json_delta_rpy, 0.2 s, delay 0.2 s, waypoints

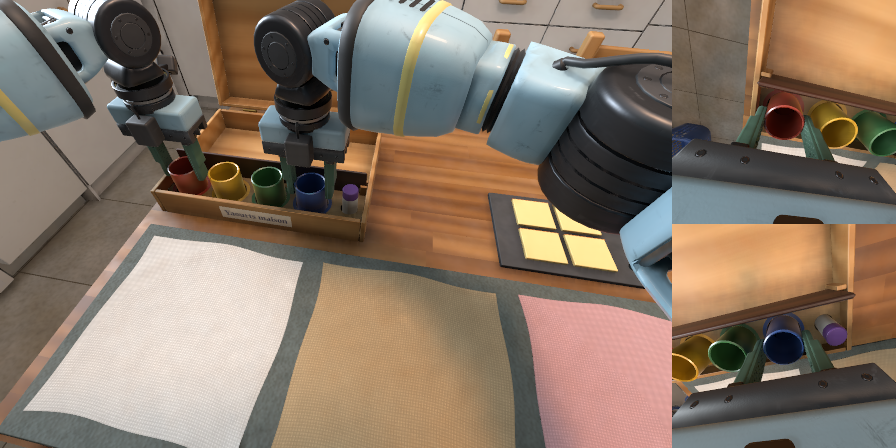R 595 40 68, 0 0 -100, -20 -98 0, 49. L 638 251 67, 0 -1 -100, -20 -98 1, 48. Base. Head 0 50. Camera 235 0 406, 64 0 -77, 0 -100 0

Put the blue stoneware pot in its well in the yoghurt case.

{"right": {"position": {"x": 0.0, "y": 0.1, "z": 0.2}, "rotation": {"roll": 0.0, "pitch": -0.1, "yaw": 0.5}, "grip": 0.56}, "left": {"position": {"x": -0.1, "y": 0.3, "z": 0.6}, "rotation": {"roll": 0.0, "pitch": 0.0, "yaw": 1.0}, "grip": 0.56}, "base": {"forward": -0.2, "left": -0.7, "turn_left": 0.0}}
